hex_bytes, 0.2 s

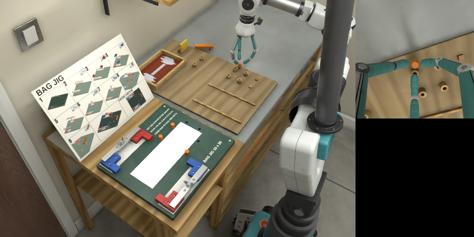R 275 943 1229, 0 100 0, 9 0 -100, 25, tips 0 -19 200, 17 9 199, -17 9 200. Base. Camera 1004, -1 73 68, 100 1 0

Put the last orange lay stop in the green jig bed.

80A7FF874800800800DB7800800800800800800800800800800800800
